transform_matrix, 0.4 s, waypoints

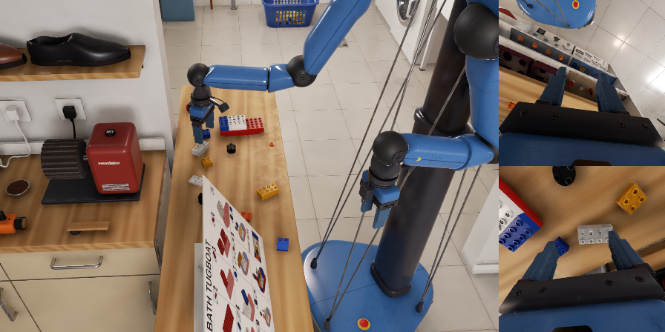R 525 -382 64, -1 0 -100, 62 78 0, 82. L 236 216 157, 0 0 -100, 0 100 0, 49. Base. Camera 791 863 1034, -24 -71 -67, -94 33 0
right matrix: -0.781 0.625 -0.005 0.525 0.625 0.781 0.002 -0.382 0.005 -0.002 -1.000 0.064; gripper: 0.082
left matrix: -1.000 -0.001 -0.001 0.236 -0.001 1.000 0.002 0.216 0.001 0.002 -1.000 0.157; gripper: 0.049
base: 0.000 0.000 0.000

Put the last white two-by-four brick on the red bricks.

right matrix: -0.703 0.711 -0.002 0.545 0.711 0.703 0.005 -0.369 0.005 0.002 -1.000 0.050
left matrix: -1.000 -0.001 -0.001 0.235 -0.001 1.000 0.002 0.216 0.001 0.002 -1.000 0.157
